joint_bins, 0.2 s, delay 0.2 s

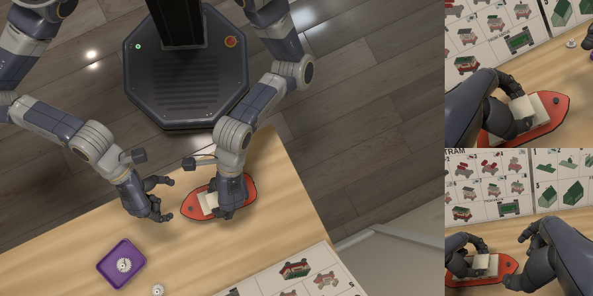R joints 38 65 -75 108 45 -65 82, 517 -5 170, 5 62 -78, 100 -8 1, 40, tips 15 9 124, 15 84 126, 6 43 74, -10 40 66, -22 40 59. L joints 33 35 -58 108 13 -85 58, 524 98 81, 12 -32 -94, -96 -29 -3, 34, tips 17 -23 124, 24 -72 125, 7 -72 125, -10 -43 56, -22 -42 50. Torso joints 481. Camera 499 119 1212, -9 0 -100, 5 100 0

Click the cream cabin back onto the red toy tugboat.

128 128 128 128 128 128 128 105 128 128 128 128 128 128 128 128 128 128 128 128 128 128 128 128 129 128 128 129 127 129 50 128 128 128 128 128 128 128 128 128 128 128 128 128 128 128 128
